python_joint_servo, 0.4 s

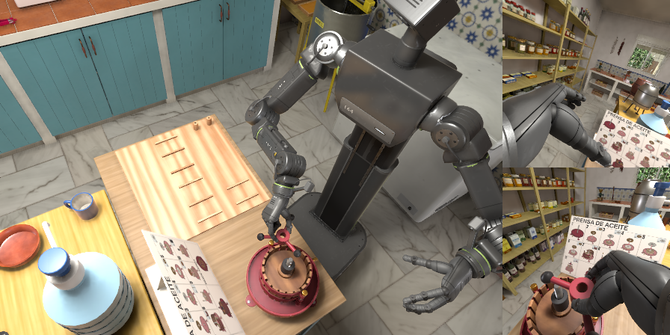R joints 37 19 -54 109 17 -69 85, 516 57 1060, 8 61 -79, 99 -14 -1, 20, tips 12 17 104, 12 61 105, 5 38 53, -8 36 47, -18 35 43. L joints -1 52 32 125 71 -61 64, 486 346 1277, 49 -73 -49, -86 -50 -12, 81, tips 13 10 103, 18 -89 104, 3 -89 105, -11 -90 102, -24 -88 86. Torso joints 867. Base. Camera 907 260 1960, -44 -39 -81, -73 68 6
right.servo_j([0.652, 0.333, -0.950, 1.911, 0.299, -1.210, 1.491])
right.gripper.move(0.020)
right.move_thumb(0.012, 0.017, 0.104)
right.move_index(0.012, 0.061, 0.105)
right.move_middle(0.005, 0.038, 0.053)
right.move_ring(-0.008, 0.036, 0.047)
right.move_little(-0.018, 0.035, 0.043)
left.servo_j([-0.017, 0.916, 0.550, 2.186, 1.231, -1.065, 1.123])
left.gripper.move(0.081)
left.move_thumb(0.013, 0.010, 0.103)
left.move_index(0.018, -0.089, 0.104)
left.move_middle(0.003, -0.089, 0.105)
left.move_ring(-0.011, -0.090, 0.102)
left.move_little(-0.024, -0.088, 0.086)
torso.move(0.867)
base.move(0.000, 0.000, 0.000)

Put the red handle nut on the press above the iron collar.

right.servo_j([0.730, 0.187, -0.997, 1.708, 0.316, -1.128, 1.436])
right.gripper.move(0.005)
right.move_thumb(0.015, 0.037, 0.098)
right.move_index(0.015, 0.041, 0.099)
right.move_ring(-0.009, 0.035, 0.048)
right.move_little(-0.018, 0.034, 0.044)
left.servo_j([-0.016, 0.917, 0.552, 2.190, 1.231, -1.067, 1.126])
